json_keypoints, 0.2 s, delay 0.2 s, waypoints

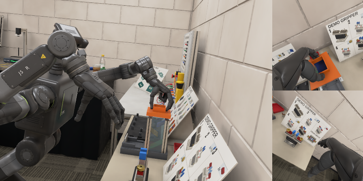R 362 -449 296, 0 0 -100, 100 0 0, 96, tips 15 -12 123, 21 106 124, 4 106 125, -13 107 122, -28 104 102. L 539 26 226, -1 -28 -96, -100 2 0, 53, tips 15 -9 124, 23 -77 125, 6 -77 125, -10 -43 56, -22 -42 51. Base. Camera 511 -1090 524, -8 98 -20, 99 10 10
{"right": {"points": [362.0, -449.7, 415.6, 303.7, -449.4, 295.7, 419.7, -449.4, 295.4], "thumb": [14.9, -12.0, 123.1], "index": [21.1, 105.6, 124.2], "middle": [3.9, 106.3, 125.3], "ring": [-12.6, 106.7, 121.6], "little": [-28.2, 104.3, 102.2]}, "left": {"points": [540.2, 59.6, 341.0, 502.7, 26.8, 225.9, 576.0, 25.7, 225.7], "thumb": [14.8, -8.6, 124.4], "index": [23.2, -77.0, 125.3], "middle": [6.0, -76.9, 125.2], "ring": [-10.1, -43.4, 55.6], "little": [-22.0, -42.2, 51.0]}, "base": [0.0, 0.0, 0.000]}

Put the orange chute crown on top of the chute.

{"right": {"points": [361.7, -448.8, 415.8, 303.5, -448.7, 295.8, 419.5, -448.7, 295.7]}, "left": {"points": [540.0, 59.9, 337.8, 509.9, 26.8, 222.7, 568.6, 26.0, 222.5], "thumb": [13.8, -22.6, 123.4], "index": [23.4, -71.3, 124.4], "middle": [7.0, -69.9, 123.2], "ring": [-10.2, -43.6, 55.3], "little": [-21.0, -40.4, 51.9]}, "base": [0.2, -0.4, 0.000]}
